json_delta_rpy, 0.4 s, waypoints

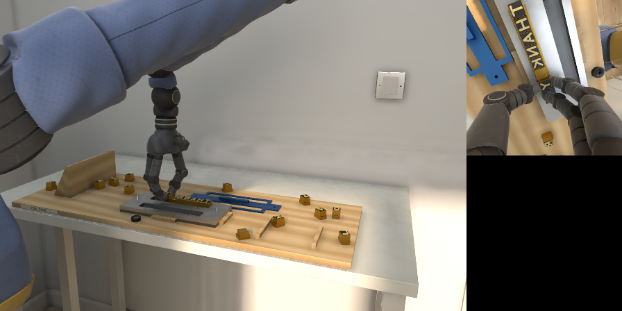R 656 -81 56, -7 -1 -100, -95 31 6, 8, tips 0 -18 176, 15 20 178, -15 6 177. Base. Camera -232 -723 447, 87 42 -26, 44 -90 1

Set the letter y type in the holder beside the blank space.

{"arm": {"position": {"x": -0.6, "y": -0.4, "z": -1.3}, "rotation": {"roll": -0.1, "pitch": 0.2, "yaw": 0.0}, "grip": 0.06, "thumb": {"thumb_x": 0.0, "thumb_y": -1.0, "thumb_z": 0.0}, "index": {"index_x": 0.0, "index_y": 1.2, "index_z": 0.1}, "middle": {"middle_x": 0.0, "middle_y": 0.1, "middle_z": -0.8}}}
